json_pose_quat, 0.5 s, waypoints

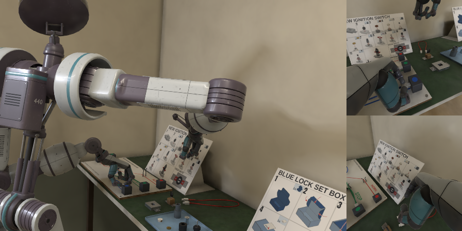R 497 -394 1008, -5 32 -95, 99 -12 -9, 11, tips 24 36 134, 26 80 135, 9 54 93. L 423 -106 832, -22 -36 -91, -82 58 -3, 1, tips 26 -42 133, 27 -71 136, 8 -56 78. Base. Camera -975 -980 1481, 90 41 -17, 42 -91 6
{"right": {"position": [0.497, -0.394, 1.008], "rotation": [0.138, -0.742, -0.650, -0.090], "gripper": 0.011, "thumb": [0.024, 0.036, 0.134], "index": [0.026, 0.080, 0.135], "middle": [0.009, 0.054, 0.093]}, "left": {"position": [0.423, -0.106, 0.832], "rotation": [0.182, 0.447, -0.869, 0.112], "gripper": 0.001, "thumb": [0.026, -0.042, 0.133], "index": [0.027, -0.071, 0.136], "middle": [0.008, -0.056, 0.078]}, "base": [0.000, 0.000, 0.000]}

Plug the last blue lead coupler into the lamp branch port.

{"right": {"position": [0.496, -0.395, 1.008], "index": [0.026, 0.081, 0.135], "middle": [0.008, 0.054, 0.093]}, "left": {"position": [0.421, -0.110, 0.833], "rotation": [0.175, 0.443, -0.871, 0.123], "gripper": 0.000, "thumb": [0.028, -0.060, 0.125], "index": [0.030, -0.054, 0.126], "middle": [0.008, -0.056, 0.079]}}
